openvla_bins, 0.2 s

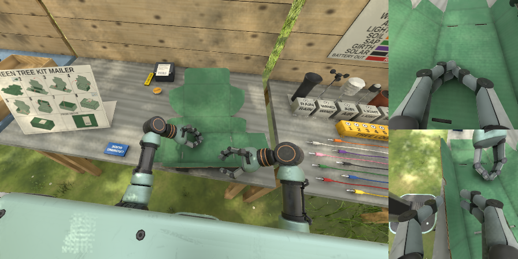R 116 134 614, -73 25 63, 9 -88 46, 33, tips 0 -29 145, 12 21 147, -12 21 146. L 23 48 734, 75 25 61, 4 90 -43, 0, tips 0 6 144, 12 -3 146, -12 -6 146. Base. Head 7 56. Camera 661, 0 -56 -83

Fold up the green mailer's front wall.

143 126 107 128 129 128 58 128 130 128 128 128 128 128 128 128 128 128 128 128 128 128 0 128 128 128 128 128 128 128 128 128 128 128 128 128 128
